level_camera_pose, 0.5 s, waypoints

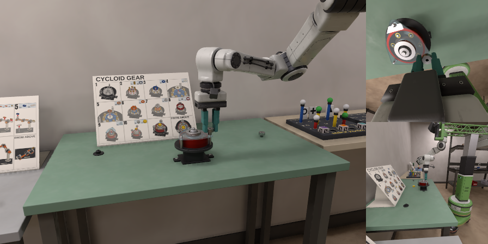R 87 270 868, 0 100 -1, 98 0 20, 25. Base. Camera 389, 0 28 96, 100 1 0
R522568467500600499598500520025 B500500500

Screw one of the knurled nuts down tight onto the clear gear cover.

R522568467500600499596499474000
